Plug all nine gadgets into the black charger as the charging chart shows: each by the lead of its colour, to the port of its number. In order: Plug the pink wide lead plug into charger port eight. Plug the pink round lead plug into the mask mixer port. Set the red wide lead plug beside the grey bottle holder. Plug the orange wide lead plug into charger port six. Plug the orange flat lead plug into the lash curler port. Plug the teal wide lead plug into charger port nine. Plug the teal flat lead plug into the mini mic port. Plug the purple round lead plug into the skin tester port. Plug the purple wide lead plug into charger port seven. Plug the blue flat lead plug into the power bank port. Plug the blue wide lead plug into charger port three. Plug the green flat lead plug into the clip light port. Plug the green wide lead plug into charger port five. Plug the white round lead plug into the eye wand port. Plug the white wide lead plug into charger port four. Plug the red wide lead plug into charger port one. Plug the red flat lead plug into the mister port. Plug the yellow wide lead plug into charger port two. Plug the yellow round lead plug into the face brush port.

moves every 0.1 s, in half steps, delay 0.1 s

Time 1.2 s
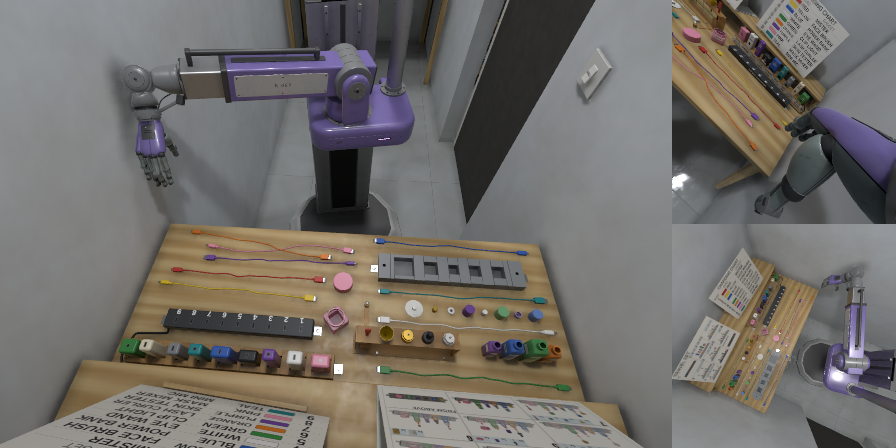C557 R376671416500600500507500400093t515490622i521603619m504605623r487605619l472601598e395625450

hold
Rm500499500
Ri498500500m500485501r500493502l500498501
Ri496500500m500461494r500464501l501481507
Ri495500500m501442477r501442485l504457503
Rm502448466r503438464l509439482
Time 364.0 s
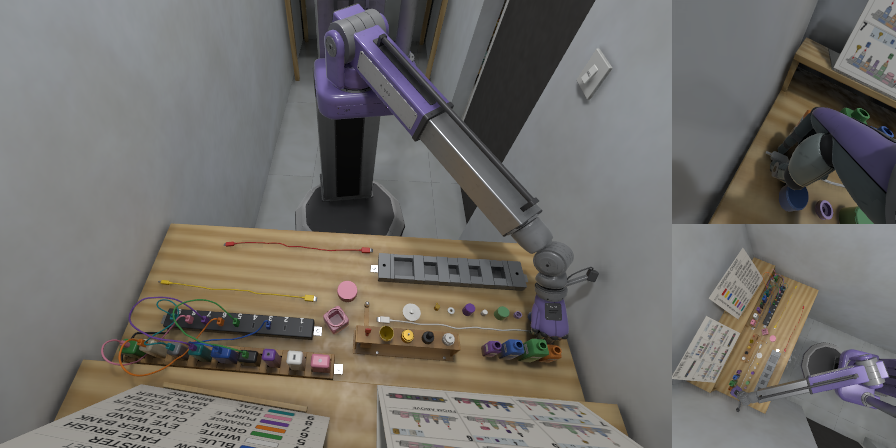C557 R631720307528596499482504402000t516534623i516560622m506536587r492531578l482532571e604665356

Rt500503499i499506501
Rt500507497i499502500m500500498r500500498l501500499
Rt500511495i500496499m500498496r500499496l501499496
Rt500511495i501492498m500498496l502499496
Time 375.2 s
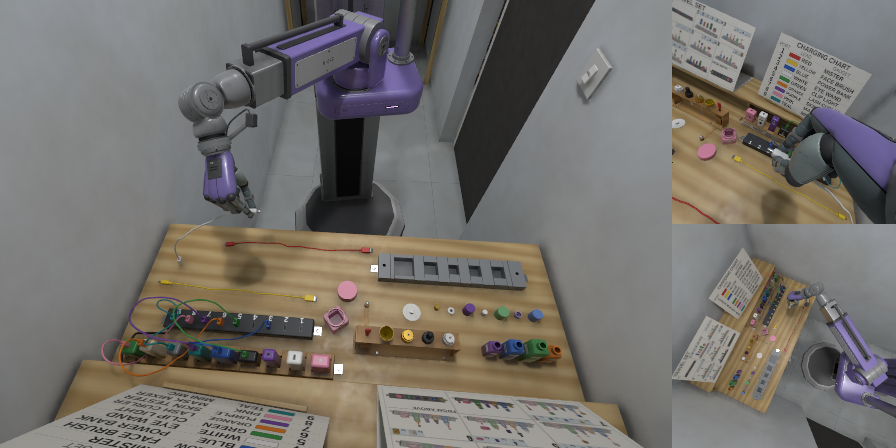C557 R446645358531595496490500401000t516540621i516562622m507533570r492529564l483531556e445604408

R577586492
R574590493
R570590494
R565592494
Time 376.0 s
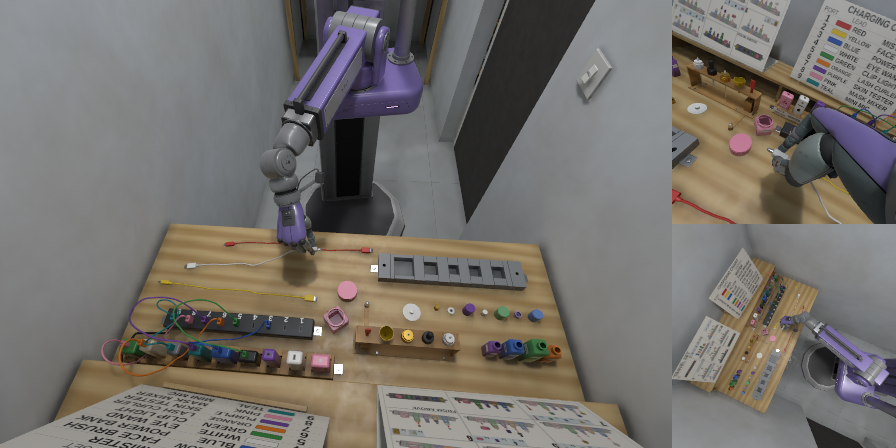C557 R479688355532595496490500401000t516540621i516561622m507533570r492529564l483531556e471636408

R545592498
R527582501
R515574501
R504562499
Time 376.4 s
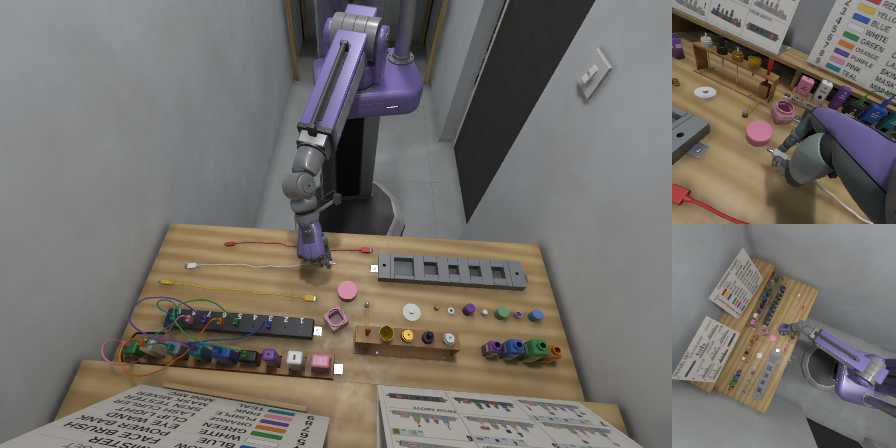C557 R487705355532595496490500401000t516540621i516561622m507533570r492529564l483531556e479652408

R500552500
R500538500t502516493i502486496
R499526502t502514494i502488497
R499516502t501508497i501493498l501500500
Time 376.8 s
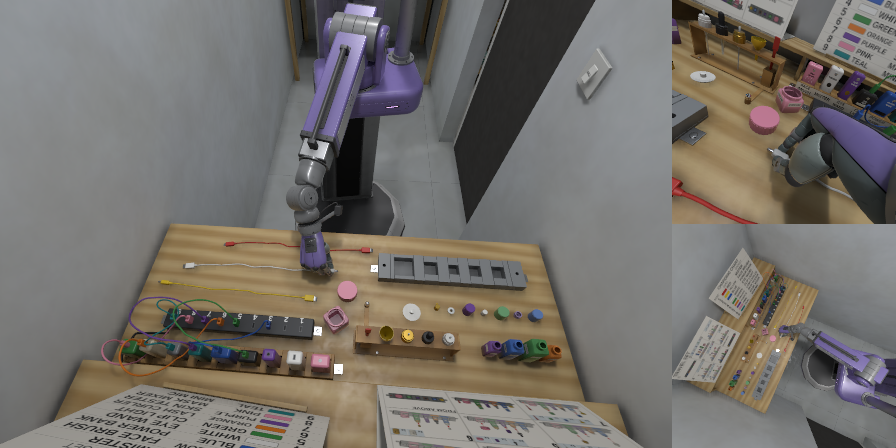C557 R488718355532595496490500401000t516540621i516562622m507533570r492529564l483531556e479662407

R499510502t501506498i501494499
R500504500t500502499i500498499l500500501
Rt500499500i500499500r500500501l500500501
Ri500499500r500500501
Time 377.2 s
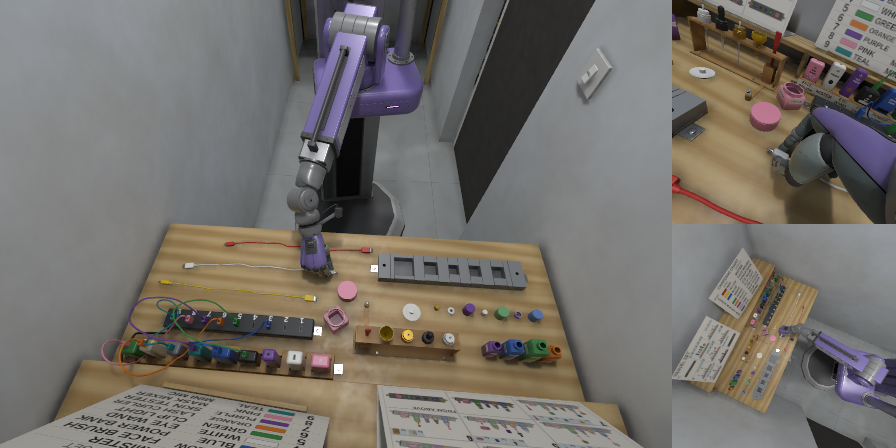C557 R488720355532595496490499401000t516540621i516563622m507533570r492529564l483531556e479664407

Rt500499500i500501500r500500499
Rt500498500r500500499
Rt500496500i500503500
Rt499491501i499504501m500500504r500500503l500500503
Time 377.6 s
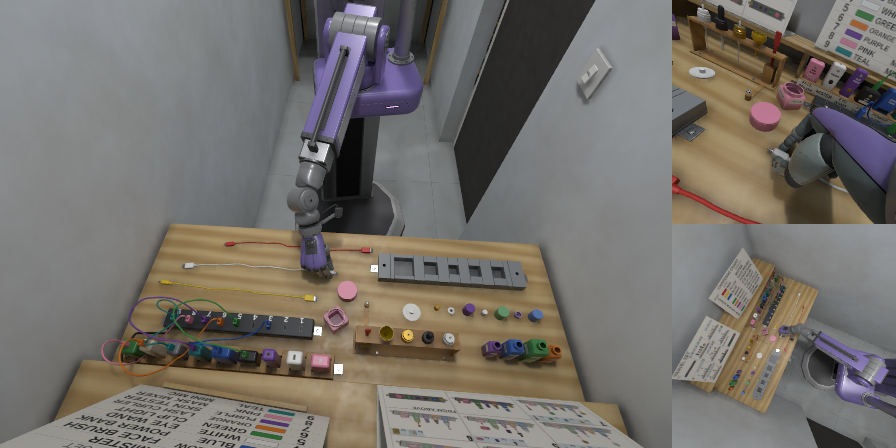C557 R488720355531595496490499401000t517539621i516564623m507533570r492529565l483531557e479664407

Rt498489501m500501505r499501507l500500504
Rt498488501i500501500m500502511r499501505l500500509
R499498502t498489501i500499500m500501506r499500503
R499488502i500498500m500500508r500502507l500501508
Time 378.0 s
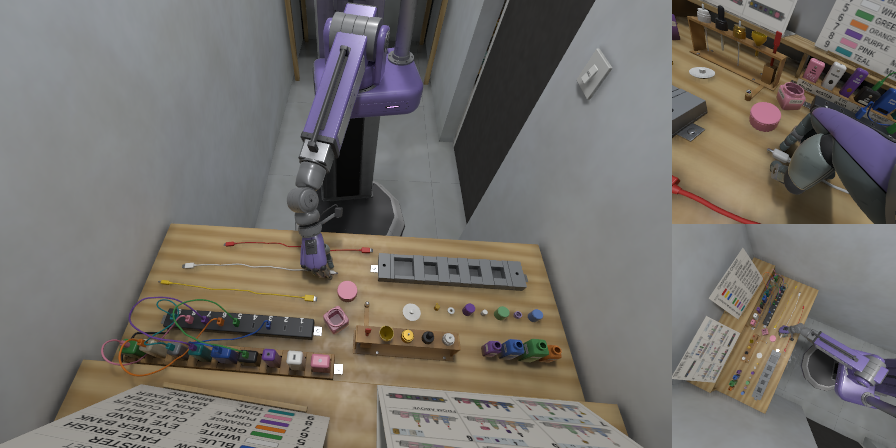C557 R488720355532595496490500401005t516531621i515567623m507534578r492530571l483531563e479664407

R499472502t498494502m499502507
R500456500t500502501m499502507r500501503l500502505
R500448500t500505500r500501502l500501502
R499464502l500501502
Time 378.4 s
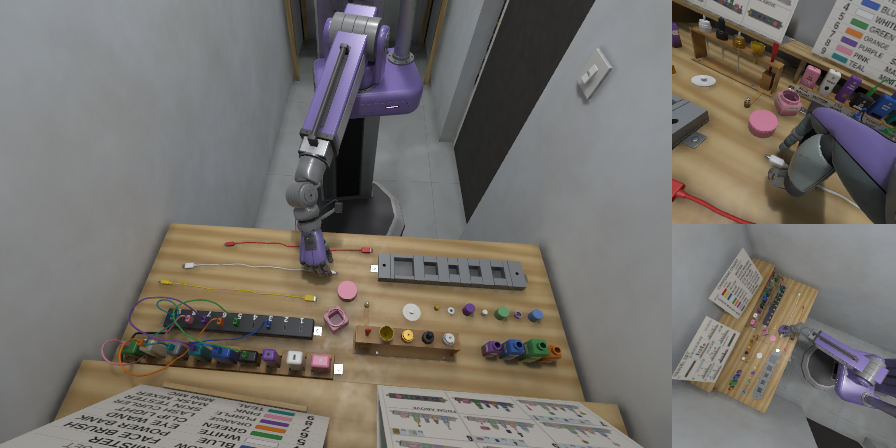C557 R488713355531595496490500401010t514525623i515566623m506535586r492531577l482532569e479660407

hold
Rt500502500
R500500500
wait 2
R497500501
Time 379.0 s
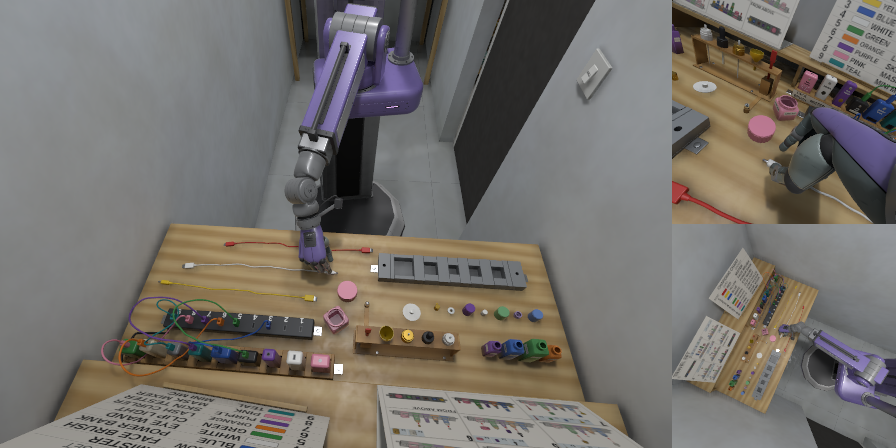C557 R488710355532595496490500401006t515529622i515566623m506536587r492532578l482533570e479656407

hold
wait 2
Rt500499500i500502500
Rt500491502i499511501
Rt500477502i500525499
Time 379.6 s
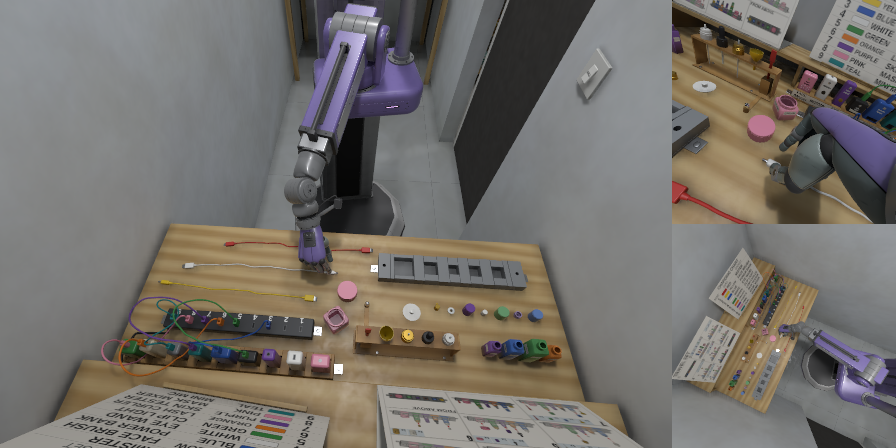C557 R487710355532595496490500401006t515530622i515566623m506536587r492532578l482533570e479656407

Rt500469501i500532497
Rt501471498i501527495
Rt500480497
Rt500489498
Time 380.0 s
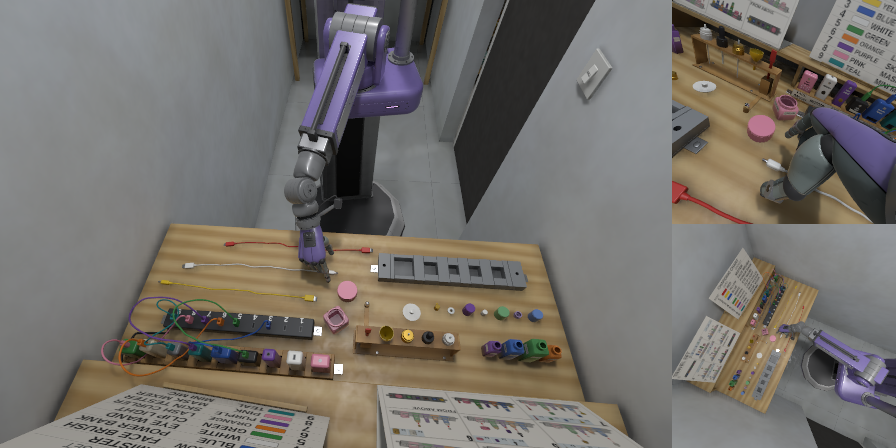C557 R487710355532595496490500401050t515501624i515597620m506536587r492532578l482533570e479656407

hold
hold
R497502501501498498500t500505500i500497501
R496508501500498494500t500509500i500494502
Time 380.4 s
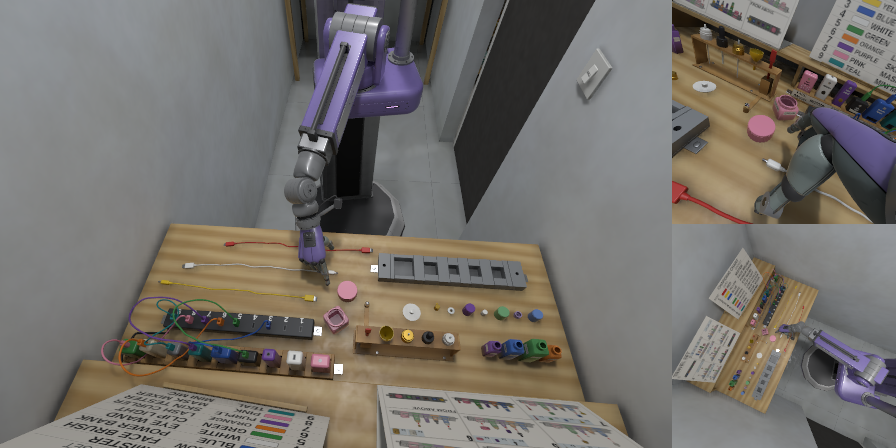C557 R487710355532595496490500401064t515490622i516603619m506536587r492532578l482533570e479656407

R494516500498500487500t500511500i500491503
R493524502498500480500t500510499i499490502
R495526503499500478500t500510494i499489497
R496526501498500480500t500512488i500490492
